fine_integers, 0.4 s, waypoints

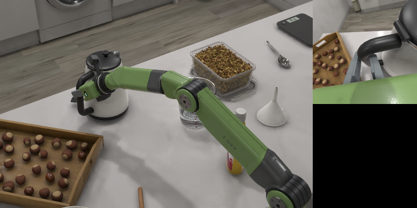R 743 125 131, 78 26 -57, 26 -96 -8, 22. Camera -441 752 1141, 61 -49 -63, -63 -78 -1
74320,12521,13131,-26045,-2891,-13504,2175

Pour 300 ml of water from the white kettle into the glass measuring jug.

74205,12415,12984,-26274,-3060,-13633,0
